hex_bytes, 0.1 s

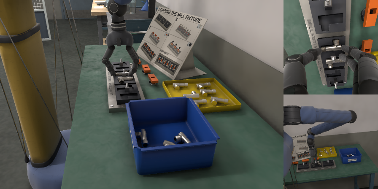R -85 394 945, 3 100 -5, 100 -3 0, 57, tips 0 -40 176, 15 42 178, -15 38 177. Base. Camera 456, 0 47 88, 100 0 0

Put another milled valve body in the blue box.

800800800800800800BE88008008008007F07FD800800800800800800
